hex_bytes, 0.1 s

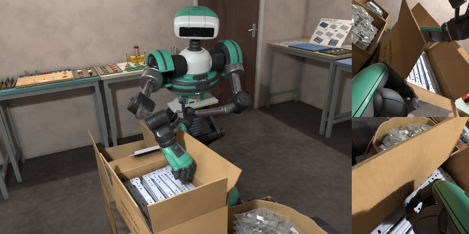R -13 585 836, -11 96 24, 74 24 -62, 0, tips 19 57 116, 17 66 126, 7 44 73, -10 41 66, -22 39 60. L -71 560 1016, -80 21 -56, -59 -11 80, 0, tips 17 -43 124, 18 -52 126, 7 -45 63, -10 -43 56, -22 -42 51. Base. Camera 1483, -2 40 92, 100 5 0

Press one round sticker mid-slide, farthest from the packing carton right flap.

800800800800800800FFA800800800800800800800800800800800800800800800800800800800800800FFF800800800800800800800800800800800800800800800800800800
